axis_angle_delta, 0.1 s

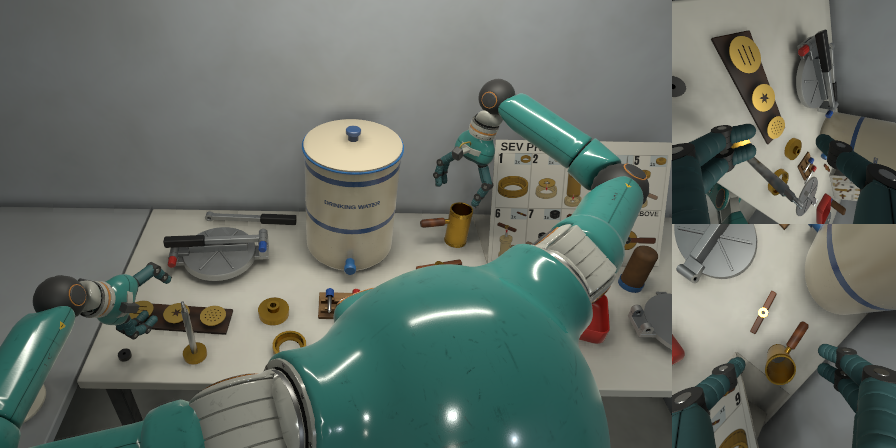R 454 -450 186, 7 18 -98, 96 25 12, 79, tips 0 -52 146, 12 45 146, -12 45 146. L 509 245 135, 39 -60 -70, 32 -62 71, 62, tips 0 43 142, 12 -36 137, -12 -36 137. Base. Camera -262 311 906, 66 -40 -64, -51 -86 1

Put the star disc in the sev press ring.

right position: 1.6 -2.7 -2.8; rotation: -0.89 0.36 0.27 8.2; gripper: 6.8; thumb: 0.0 0.6 0.0; index: 0.0 -0.3 0.0; middle: 0.0 -0.3 0.0
left position: 2.1 -2.0 -3.5; rotation: 0.41 0.87 0.29 15.1; gripper: 5.3; thumb: 0.0 -0.9 -0.2; index: 0.0 0.4 -0.1; middle: 0.0 0.4 -0.1
base: 0.0 0.0 0.0
